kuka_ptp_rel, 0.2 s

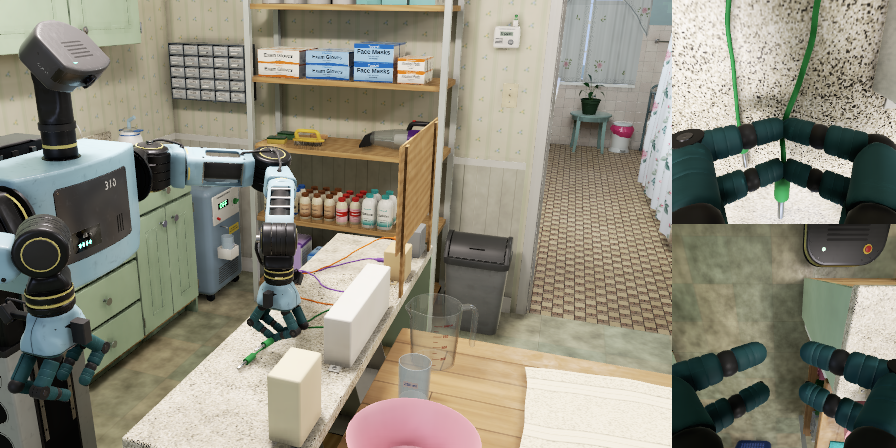R joints 114 94 -101 134 -82 101 129, 327 -343 1051, 0 0 -100, -1 100 0, 22, tips 19 -20 109, 19 19 109, -19 19 109, -19 -19 109. L joints 85 43 -100 109 -97 76 60, 430 127 904, 0 -6 -100, 99 -12 1, 0, tips 19 5 109, 19 -7 109, -19 -7 108, -19 6 108. Torso joints 727. Base. Camera 925 -919 1563, -32 89 -33, 94 34 1

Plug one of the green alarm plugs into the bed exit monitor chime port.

R: PTP_REL {A1 0.04, A2 -0.06, A3 0.04, A4 -0.10, A5 0.07, A6 0.06, A7 -0.03}
R: GRIP(22.6)
L: PTP_REL {A1 1.11, A2 3.05, A3 0.40, A4 2.35, A5 0.26, A6 1.32, A7 12.60}
L: SET_thumb({thumb_x 0.0, thumb_y -3.1, thumb_z -2.9})
L: SET_index({index_x 0.0, index_y 4.0, index_z -3.9})
L: SET_middle({middle_x 0.0, middle_y 4.0, middle_z -3.9})
L: SET_ring({ring_x 0.0, ring_y -3.1, ring_z -3.0})
